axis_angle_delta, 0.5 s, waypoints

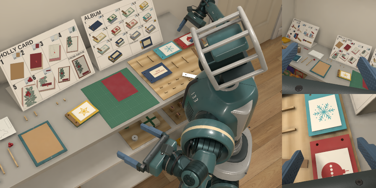R 248 -691 886, 43 48 -76, 76 -65 1, 99. L 272 359 1326, 93 -35 -7, -35 -94 1, 110. Base. Camera 100 991 2287, 15 -64 -75, -97 -24 1

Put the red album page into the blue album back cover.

right position: 1.0 1.3 -4.0
left position: 0.0 0.0 0.0
base: 0.0 0.0 0.0
